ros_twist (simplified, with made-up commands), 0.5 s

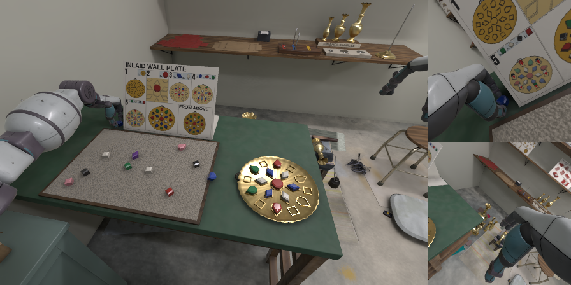R 643 -613 1140, 0 0 -100, 100 0 0, 119, tips 21 -13 152, 30 130 154, 6 130 155. L 1015 364 882, 6 5 -100, -97 23 -5, 12, tips 21 -35 153, 23 -79 155, 9 -54 93. Base. Camera 205 -9 1434, 74 -8 -67, -11 -99 0

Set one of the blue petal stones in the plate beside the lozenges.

right_twist: {linear: {x: 0.000, y: 0.000, z: 0.000}, angular: {x: 0.00, y: 0.00, z: 0.00}}
right_gripper: {position: 0.119}
right_thumb: {thumb_x: 0.000, thumb_y: 0.000, thumb_z: 0.000}
right_index: {index_x: 0.000, index_y: 0.000, index_z: 0.000}
right_middle: {middle_x: 0.000, middle_y: 0.000, middle_z: 0.000}
left_twist: {linear: {x: 0.001, y: 0.000, z: 0.020}, angular: {x: 0.00, y: 0.00, z: 0.00}}
left_gripper: {position: 0.000}
left_thumb: {thumb_x: 0.002, thumb_y: -0.017, thumb_z: -0.004}
left_index: {index_x: 0.003, index_y: 0.018, index_z: -0.006}
left_middle: {middle_x: 0.000, middle_y: 0.000, middle_z: -0.008}
cmd_vel: {linear: {x: 0.000, y: 0.000}, angular: {z: 0.000}}
